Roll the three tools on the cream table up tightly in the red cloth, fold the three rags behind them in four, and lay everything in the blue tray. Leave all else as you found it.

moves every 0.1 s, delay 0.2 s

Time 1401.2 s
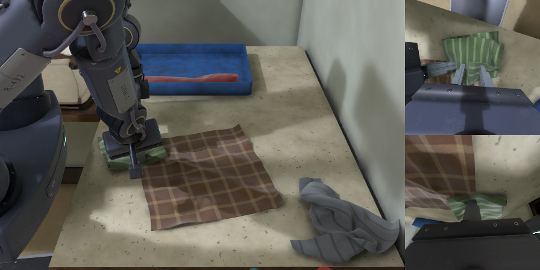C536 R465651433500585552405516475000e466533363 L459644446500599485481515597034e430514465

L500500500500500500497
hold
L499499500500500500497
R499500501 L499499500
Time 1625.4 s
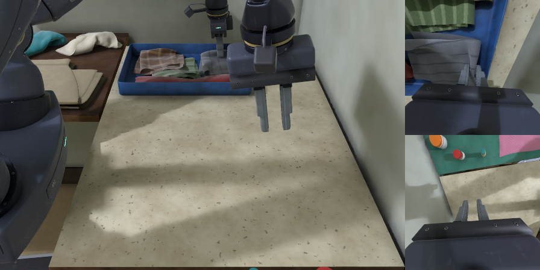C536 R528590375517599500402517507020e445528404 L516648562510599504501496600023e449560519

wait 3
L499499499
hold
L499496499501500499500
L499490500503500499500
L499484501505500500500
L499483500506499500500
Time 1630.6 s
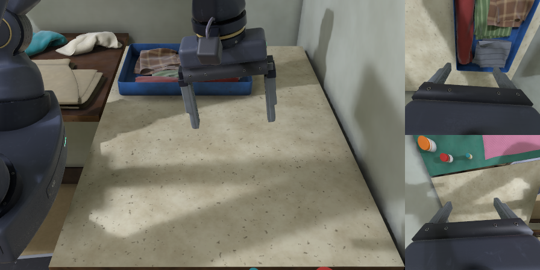C536 R510587375515599500401515507100e429522408 L508607517508600505501495600100e431521496

R481497501 L484488471499500499500
R480498501500500501500 L484487470
R480498501 L484487470499500500500
R480498500500500502500 L484488470498500500500
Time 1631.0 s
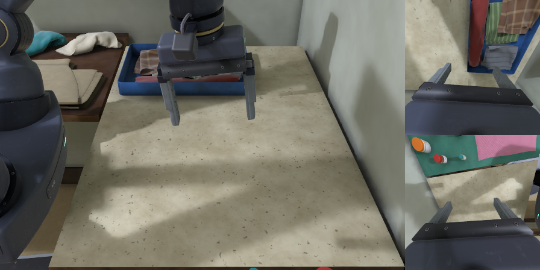C536 R503586376514599500401514507100e423520409 L502602505509600504500496600100e423516493

R480498500 L484488470
R480498500 L483488469499501500500
R480498501500500501500 L483488470499501500500
R480498501 L484488471
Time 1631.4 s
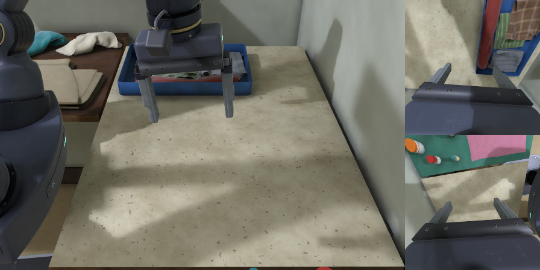C536 R495586376512599500401512507100e416519410 L496598493509600502500498600100e416512491

R481498501500500501500 L485488471499500500500
R483498500 L486490474499500500500
R486498500500500501500 L488491478
R489499500 L491494484499500500500
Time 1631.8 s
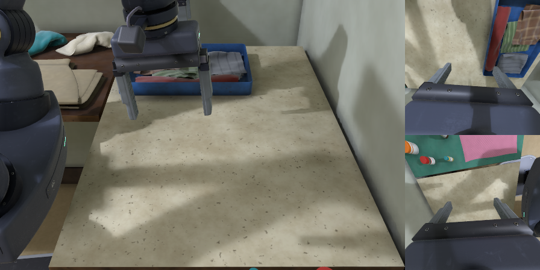C536 R487585377511599500401511507100e410518411 L490593481509600501501499600100e409510490

R492499500 L494495488
R495499500 L495497493
R497499500 L497498496
hold
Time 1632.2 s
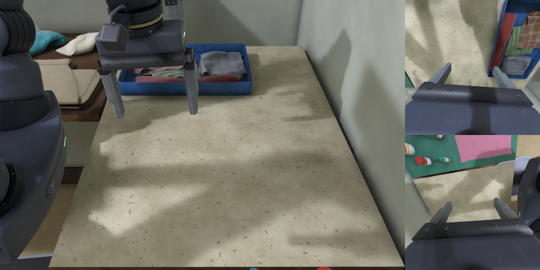C536 R483585377511599500401511507100e407519411 L486591475510600500501500600100e407510489

hold
hold
hold
hold
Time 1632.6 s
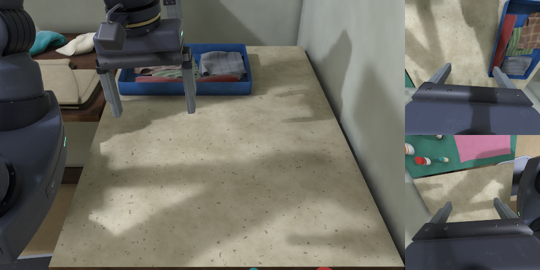C536 R483585377511599499401511507100e407519412 L486591475509600500501500600100e407510489

L499500500
hold
hold
hold
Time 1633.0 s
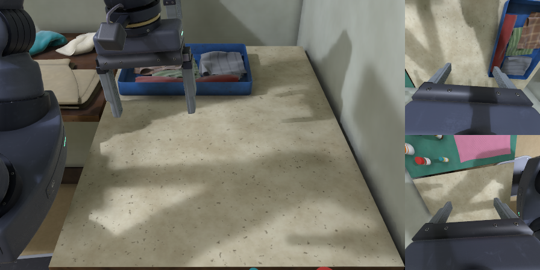C536 R483585377511599499401511507100e407519412 L486591475509600500501500600100e407510489

hold
hold
hold
hold
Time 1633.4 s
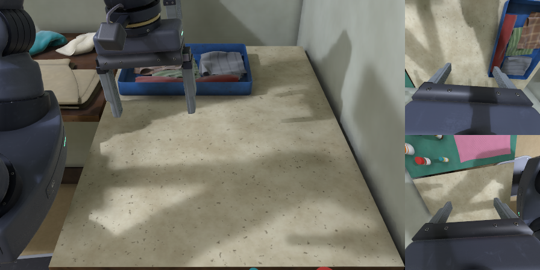C536 R483585377511599499401511507100e407519412 L486591475509600500501500600100e407510489

done
